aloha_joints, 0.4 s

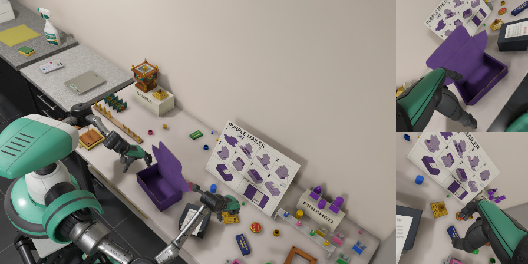R joints 53 69 -32 91 67 -72 3, 557 -448 1038, 1 -12 -99, 99 12 -1, 49, tips 15 15 124, 24 79 125, 6 79 125, -10 40 67, -21 39 60. L joints 82 27 -71 124 55 -100 75, 388 -23 1041, -8 1 -100, -97 21 8, 96, tips 15 12 123, 24 -103 125, 6 -106 125, -10 -40 66, -21 -39 60. Torso joints 280. Base. Camera -49 -924 2267, 47 53 -71, 79 -62 5
[1.438, 0.470, -1.247, 2.170, 0.959, -1.745, 1.315, 1.00, 0.015, 0.012, 0.123, 0.024, -0.103, 0.125, 0.006, -0.106, 0.125, -0.010, -0.040, 0.066, -0.021, -0.039, 0.060, 0.927, 1.212, -0.555, 1.583, 1.173, -1.249, 0.045, 0.51, 0.015, 0.015, 0.124, 0.024, 0.079, 0.125, 0.006, 0.079, 0.125, -0.010, 0.040, 0.067, -0.021, 0.039, 0.060, 0.280, 0.000, 0.000, 0.000]

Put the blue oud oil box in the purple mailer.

[1.438, 0.470, -1.247, 2.170, 0.960, -1.744, 1.314, 1.00, 0.015, 0.013, 0.123, 0.024, -0.106, 0.124, 0.006, -0.106, 0.125, -0.010, -0.040, 0.066, -0.021, -0.039, 0.060, 1.133, 1.023, -0.625, 1.256, 0.806, -1.326, 0.262, 0.51, 0.015, 0.014, 0.124, 0.024, 0.079, 0.125, 0.006, 0.079, 0.125, -0.011, 0.040, 0.066, -0.021, 0.039, 0.060, 0.280, 0.000, 0.000, 0.000]
